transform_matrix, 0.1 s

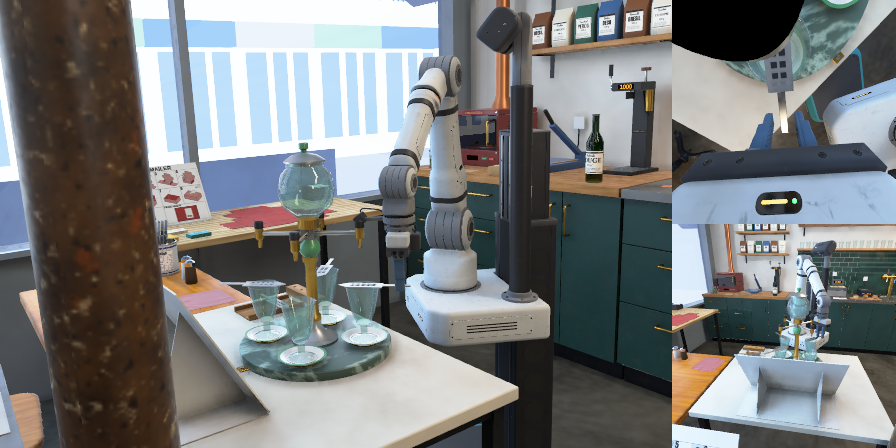R 256 302 159, 0 0 -100, -29 -96 0, 30. Base. Camera 496 1560 557, -8 -98 -20, -99 9 -5
matrix: 0.958 -0.286 0.001 0.256 -0.286 -0.958 -0.001 0.302 0.001 0.001 -1.000 0.159; gripper: 0.030
base: 0.000 0.000 0.000

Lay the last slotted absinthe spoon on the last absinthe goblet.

matrix: 0.972 -0.234 -0.016 0.253 -0.234 -0.972 0.004 0.293 -0.017 0.000 -1.000 0.191
